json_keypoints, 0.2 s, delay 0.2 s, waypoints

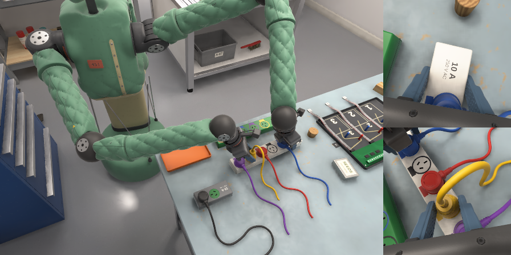R 718 522 60, 10 59 -80, 99 -17 0, 36. L 669 712 24, -10 42 -90, 97 23 0, 55. Camera 1179 189 844, -63 14 -77, 22 98 0
{"right": {"points": [705.5, 450.7, 156.5, 689.7, 526.2, 60.5, 745.3, 516.9, 60.5]}, "left": {"points": [681.1, 661.8, 132.5, 705.7, 720.5, 24.1, 633.0, 703.3, 24.1]}}

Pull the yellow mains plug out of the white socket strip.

{"right": {"points": [709.0, 450.8, 162.8, 709.2, 523.5, 66.8, 728.9, 520.2, 66.4]}, "left": {"points": [679.7, 665.0, 119.3, 699.0, 721.4, 10.3, 636.2, 705.9, 10.3]}}
